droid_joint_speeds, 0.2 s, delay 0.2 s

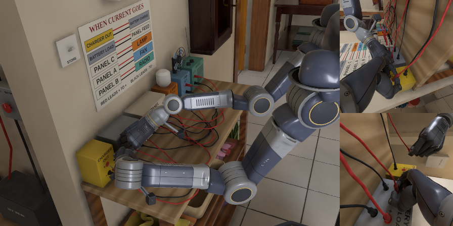R joints -37 56 8 35 15 -35 -87, 666 217 68, 75 3 -66, -3 100 0, 8, tips 23 31 105, 19 62 107, 7 45 63, -10 43 56, -22 42 51. L joints 29 39 10 69 52 -92 -136, 605 355 89, 77 0 -63, 0 100 0, 1, tips 18 -35 107, 18 -57 108, 6 -46 63, -10 -44 56, -22 -42 51. Torso joints 553. Base. Camera 61 919 757, 43 -74 -52, -88 -46 -7

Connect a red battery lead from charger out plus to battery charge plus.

[-0.01, -0.01, 0.00, 0.01, -0.01, 0.00, 0.01, 0.92, -0.010, -0.004, 0.003, 0.000, 0.000, 0.000, 0.000, -0.008, 0.024, 0.000, -0.015, 0.021, 0.000, -0.011, 0.023, 0.00, 0.00, 0.00, 0.00, 0.00, 0.00, 0.00, 0.99, 0.000, 0.000, 0.000, 0.000, 0.000, 0.000, 0.000, 0.000, 0.000, 0.000, 0.000, 0.000, 0.000, 0.000, 0.000, 0.000, 0.000, 0.000, 0.00]
